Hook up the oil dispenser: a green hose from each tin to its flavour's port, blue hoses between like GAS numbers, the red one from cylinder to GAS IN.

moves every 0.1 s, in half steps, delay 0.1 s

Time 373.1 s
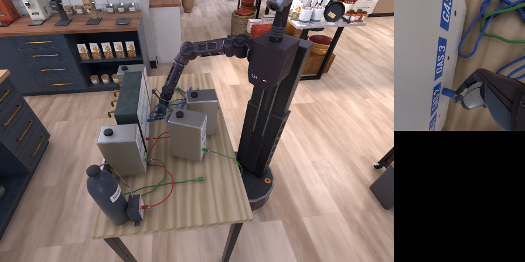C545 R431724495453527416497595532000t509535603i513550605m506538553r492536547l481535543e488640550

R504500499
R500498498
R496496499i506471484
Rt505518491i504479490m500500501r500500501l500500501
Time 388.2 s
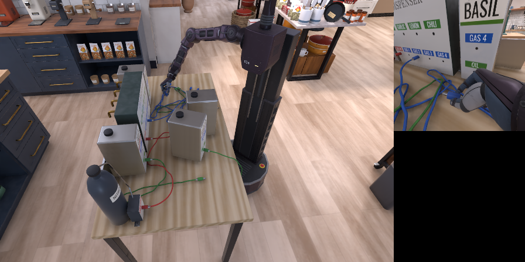C545 R444726566513573433402500480004t514528605i513551606m505538553r491536547l482535542e495640606

R518448497484516483500
R521436494480520479500
R523426494477524476500
R526420497473524477500
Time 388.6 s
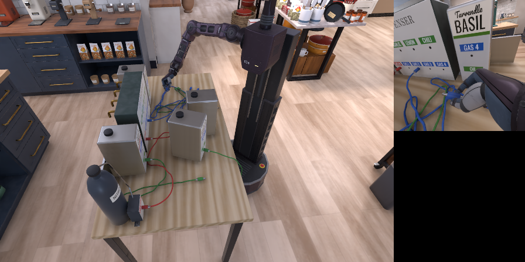C545 R447715566513563423401511493004t514528605i513551606m505538553r491536547l482535542e497631611

R526416499471524477500t501520493i503479491
R527414503472522479500t502523491i504476489
R526412507472520481500t503526489i504473487
R525414514470520483500t506529487i502471485e535442524
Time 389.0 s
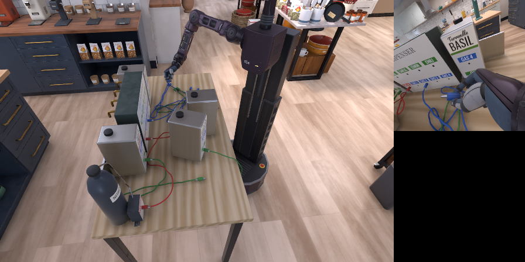C545 R452697566507545411404526506003t511528605i516550606m505538553r491536547l482535542e501617616

R524414518471518485500t508531485i505469483
R523414522471516489500t508533484i506468482
R523416524474514491500
R521418526474514493500
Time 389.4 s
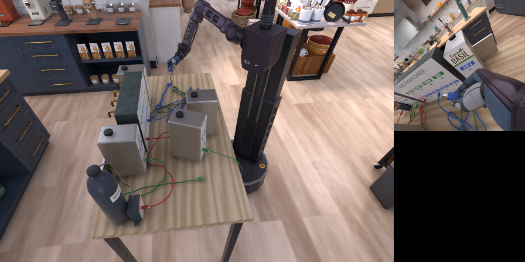C545 R456679570498527404408537512004t512528605i513550606m505538553r491536547l482535542e509604621

R519418527475512495500
R519424525477510496500
R516434521479508496500
R513446516481508497500t507530486i506471485
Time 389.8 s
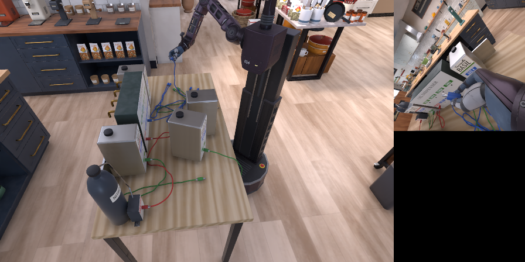C545 R460662576490510401410542513004t512528605i514550606m505538553r491536547l482535542e517593622

R510456512485506499500t506522491i503479491r500501500
R508466509490504500500t505518494i502483494
R507474507492502502500t503518494
R504486501496502501500
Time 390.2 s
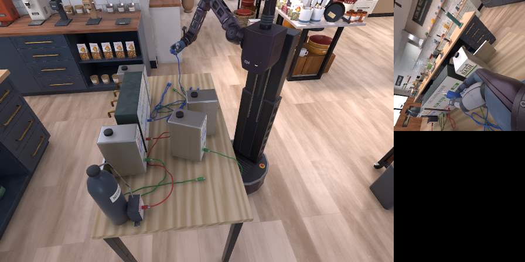C545 R462654579487501401411544513004t516528605i513550606m505538553r491536547l482535542e522588622

R502492500t500517494i503482493
hold
hold
hold
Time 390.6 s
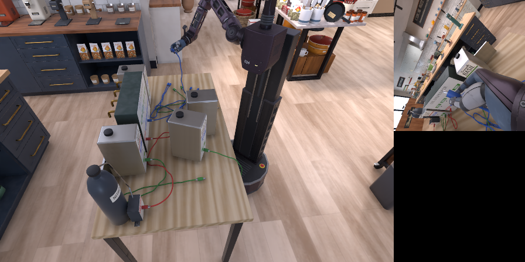C545 R462652579486500401411544513004t516528605i513551606m505538553r491536547l482535542e523587622

hold
hold
R501502494t499516494
hold
R499500496
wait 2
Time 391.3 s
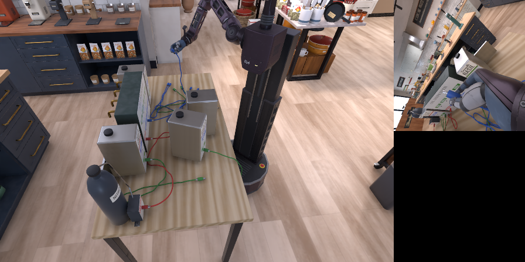C545 R462653579486500401411544513004t515528605i513551606m505538553r491536547l482535542e523587622

hold
hold
Rt498517494
hold
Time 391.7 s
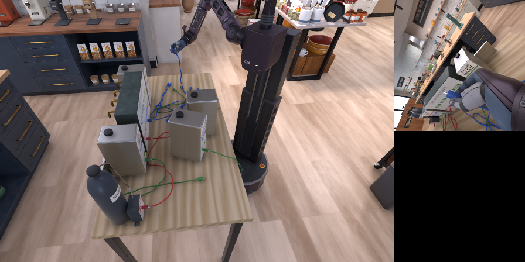C545 R462652579486500401411544513004t515528605i513551606m505538553r491536547l482535542e523587622

hold
hold
hold
Rt502517494i503481493
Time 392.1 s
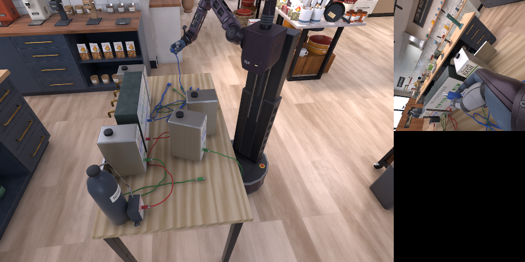C545 R462652579486500401411544513004t512528605i513551606m505538553r491536547l482535542e523587622

hold
hold
hold
hold
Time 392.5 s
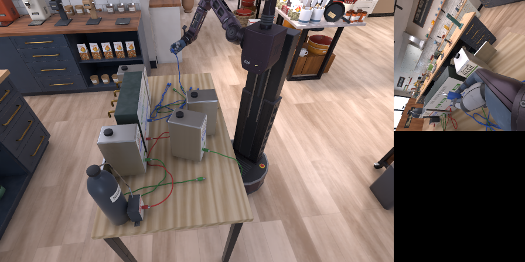C545 R462652579486500401411544513004t512528605i513551606m505538553r491536547l482535542e523587622

hold
hold
hold
Rt503517494 B505504500
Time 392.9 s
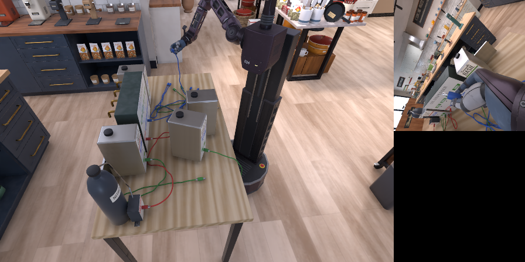C545 R462652579486500401411544513004t512528605i513551606m505538553r491536547l482535542e523587622

B514513502
R500498490500500500500 B526524503
B534531505
B538534505
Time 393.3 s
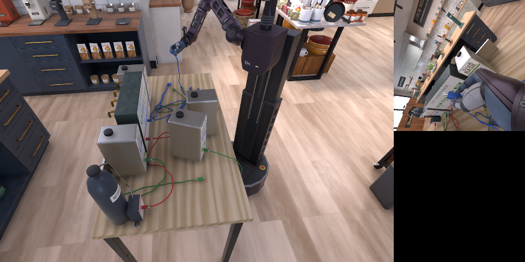C545 R461653572486499401411544512004t513528605i513551606m505538553r491536547l482535542e522587614

R501500494 B534531505
B526524503
B514513502
hold
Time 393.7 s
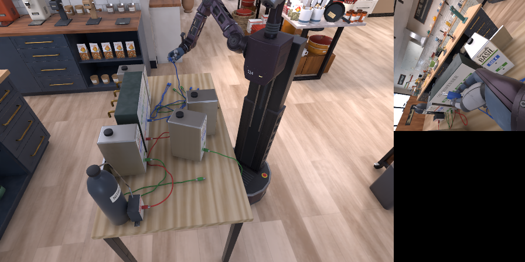C545 R461652547488500401411544511004t513528605i513551606m505538553r491536547l482535542e521587594

B500500500
B501501500
B502502500
B503503501
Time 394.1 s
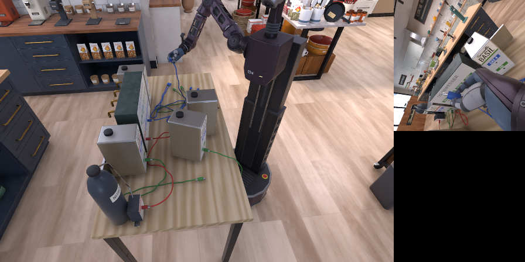C545 R461653549488499401411544511004t513528605i513551606m505538553r491536547l482535542e521587592

B504503501
B505504500
B505505500
B506505501
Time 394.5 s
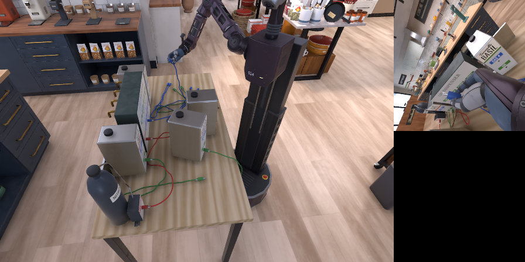C545 R461652545488499401411544511004t513528605i513551606m505538553r491536547l482535542e521587590

B506505501
B507506501
B507507501
B508507501
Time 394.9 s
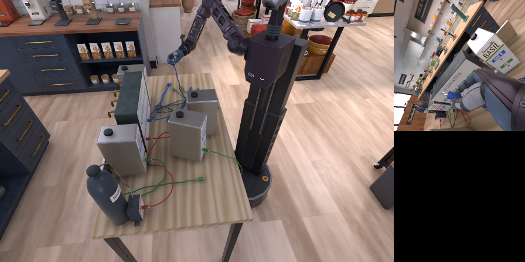C545 R461652541488499401411544510004t513528605i513551606m505538553r491536547l482535542e521587587

Rt503517494i503482493 B508507501
B508507501
B508507501
B508508501
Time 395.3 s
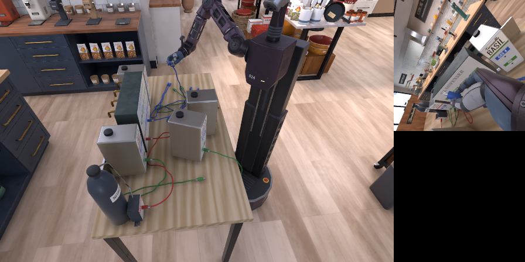C545 R460652536488499401411544510004t514528605i513551606m505538553r491536547l482535542e520587582

B508508501
B508507501
B508506501
B507507501
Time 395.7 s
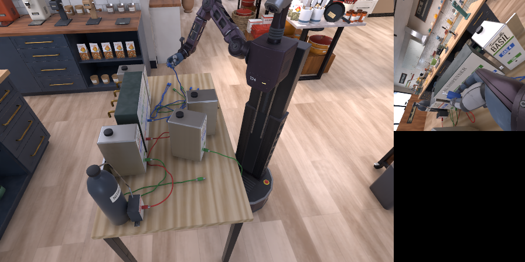C545 R461652531489499401411544510004t514528605i513550606m505538553r491536547l482535542e520587577

B507507501
B507506501
B506505501
B505505501
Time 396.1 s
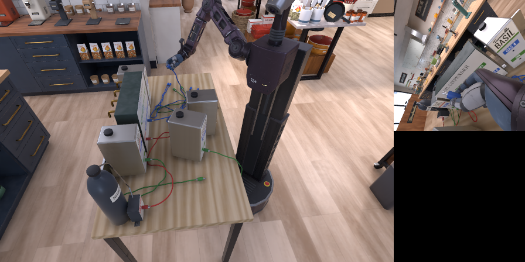C545 R460652527489499401411544510004t514528605i513550606m505538553r491536547l482535542e520587572

B505505501
B505504500
B504503500
B503503500
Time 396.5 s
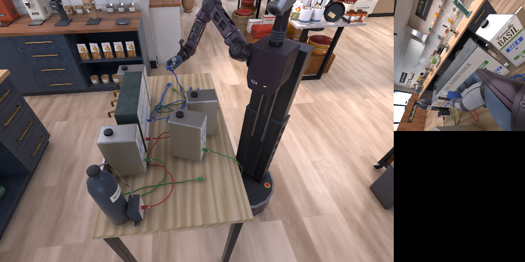C545 R460652524489499401411544509004t514528605i513550606m505538553r491536547l482535542e520587569

hold
B501501500
hold
hold
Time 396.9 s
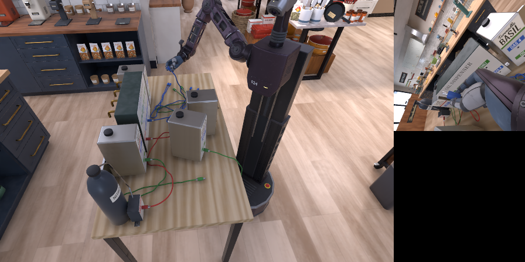C545 R460652522489499401411544509004t514528605i513550606m505538553r491536547l482535542e520587568

B501500500
hold
B501501501
B501502501
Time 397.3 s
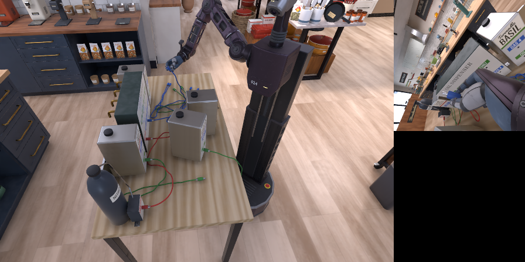C545 R460652522489499401411544509004t514528605i513550606m505538553r491536547l482535542e520587568

hold
B502501500
B502502500
B502502500
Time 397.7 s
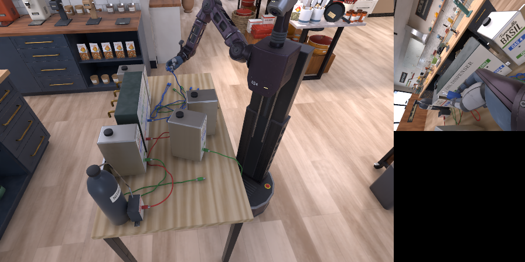C545 R461652521489499401411544509004t514528605i513550606m505538553r491536547l482535542e520587567

B502502500
B503502500
B503503500
B503503501
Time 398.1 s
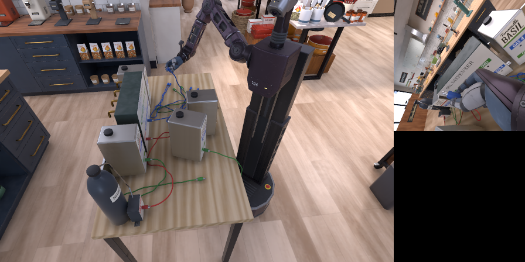C545 R460652520489499401411544509004t514528605i513550606m505538553r491536547l482535542e520587566

B503503501
B504503501
Rt500518494 B504503500
B504503500
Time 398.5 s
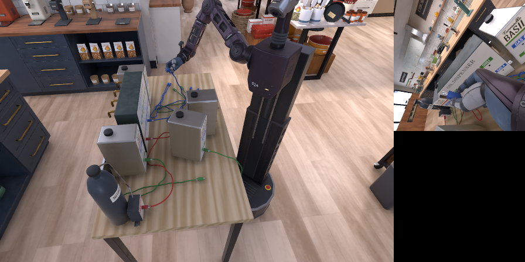C545 R460652518490499401411544509004t514528605i513550606m505538553r491536547l482535542e520587563

B503504500
B504504501
B504504501
B504503501
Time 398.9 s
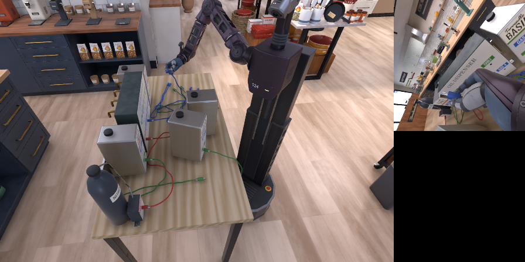C545 R460652515490499401411544509004t513528605i513550606m505538553r491536547l482535542e520587561

B504503500
B504504500
B504504500
B504504501
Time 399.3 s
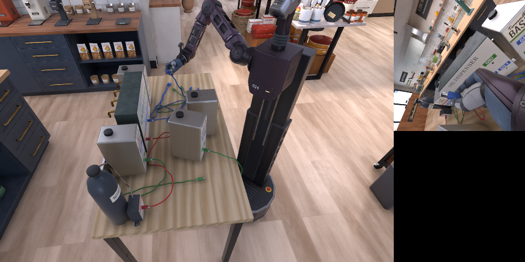C545 R460653513490499401411544509004t513528605i513550606m505538553r491536547l482535542e520587559

B504504501
B504504501
B504503500
B504503500
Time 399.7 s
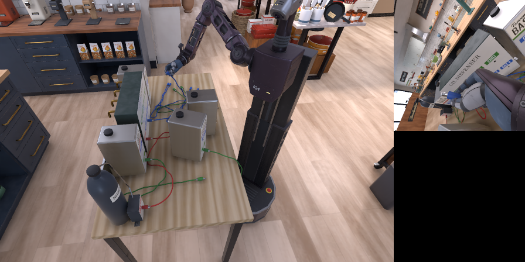C545 R460652510490499400411544509004t513528605i513550606m505538553r491536547l482535542e520587556

B504503501
B504503501
B503503500
B503503500
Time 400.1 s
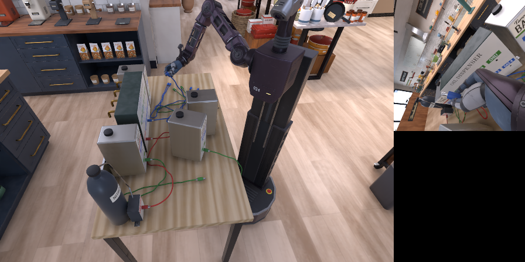C545 R460652508490499400411544508004t513528605i513550606m505538553r491536547l482535542e519587554

Rt502518494 B503503501
B503503501
B503503500
B503503500
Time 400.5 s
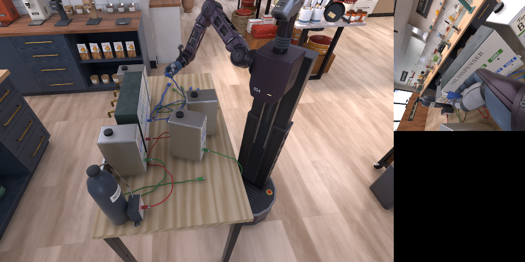C545 R460652506490499400411544508004t513528605i513550606m505538553r491536547l482535542e519587552

B502502500
B502502500
hold
B502501500
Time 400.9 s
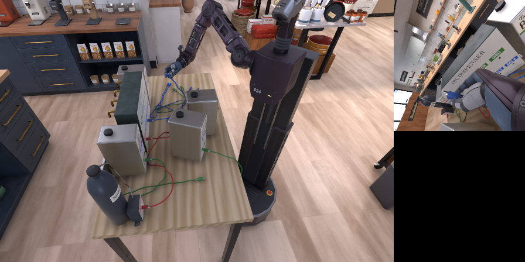C545 R460652504490499400411544508004t513528605i513550606m505538553r491536547l482535542e519587551

hold
B501501501
hold
B501501500
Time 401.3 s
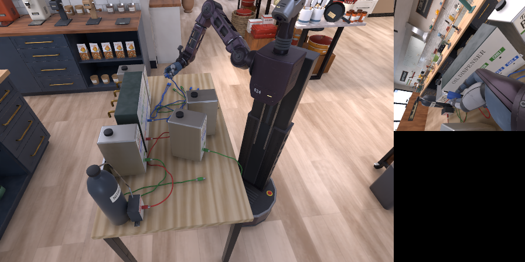C545 R460652503491499400411544508004t513528605i513550606m505538553r491536547l482535542e519587550

hold
B505504500
B514512502
B525523503
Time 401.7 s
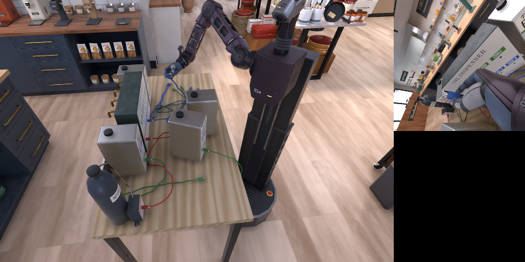C545 R460652503491499400411544508004t513528605i513550606m505538553r491536547l482535542e519587549

B534532505
B540537506
B544540506
B543539505
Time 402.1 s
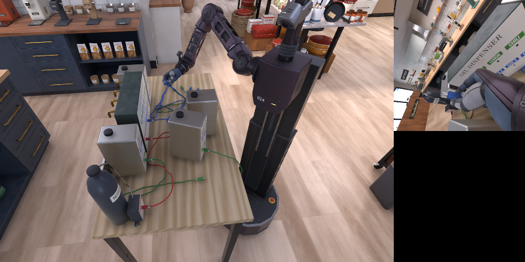C545 R461652482492499400411544507004t513528605i513550606m505538553r491536547l482535542e519587530

B538535505
Rt501518494i504481493 B531528504
Rt501522492i504478491 B520518503
Rt502525490i503474488 B509508501
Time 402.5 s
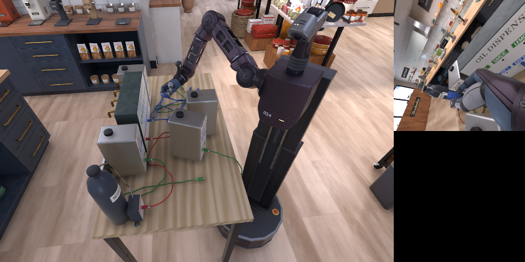C545 R461652457493500400411544506004t513528605i515550607m505538553r491536547l482535542e519587506

Rt504527488i498473486
Rt505520493i501478491
Rt505517494i502482493
hold
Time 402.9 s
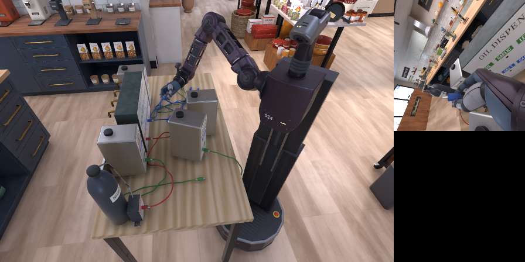C545 R461653455493499400411544506003t509528605i514550606m505538553r491537547l482535542e519587503

hold
hold
hold
hold
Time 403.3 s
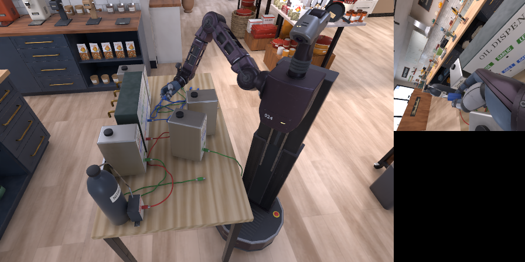C545 R461652454493500400411544506004t510528605i513550606m505538553r491537547l482535542e519587503

hold
hold
hold
hold
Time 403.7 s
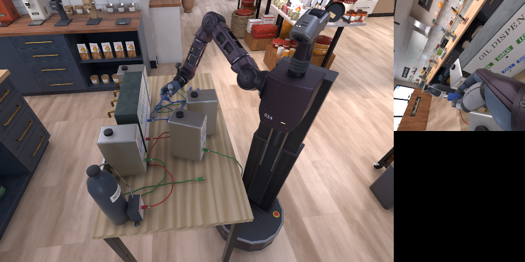C545 R461652455493499400411544506004t510528605i513550606m505538553r491537547l482535542e519587503

hold
hold
hold
hold
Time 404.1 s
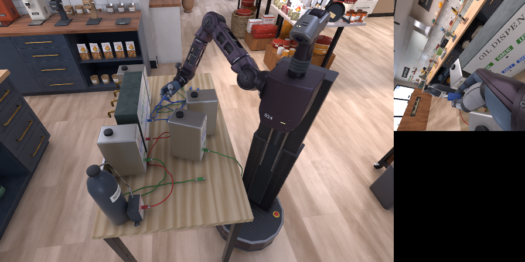C545 R461652455493499400411544506004t510528605i513550606m505538553r491537547l482535542e519587503

hold
hold
hold
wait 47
R505500493
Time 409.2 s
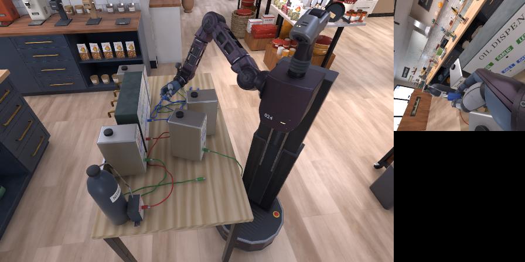C545 R461652455493499400411544506004t510528605i513550606m505538553r491537547l482535542e519587503

R508500490500498502500
R516500487501494504500
R519500484501492506500
R523500481503488507500
